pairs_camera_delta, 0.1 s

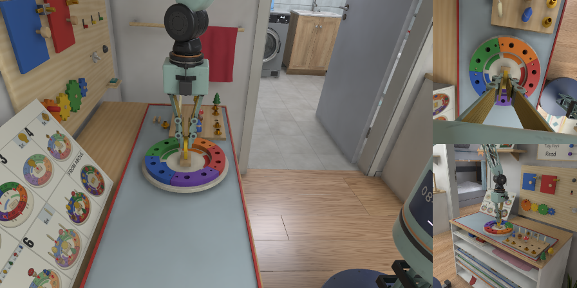R -93 -13 869, -6 85 52, 100 3 7, 8. Base. Camera 557, 6 -85 -52

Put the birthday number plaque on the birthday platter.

position x=-1 y=+5 z=+3 rotation rx=+0.1 ry=-0.1 rz=+0.1 grip=-4 | base forward=+0 left=+0 turn_left=+0.0
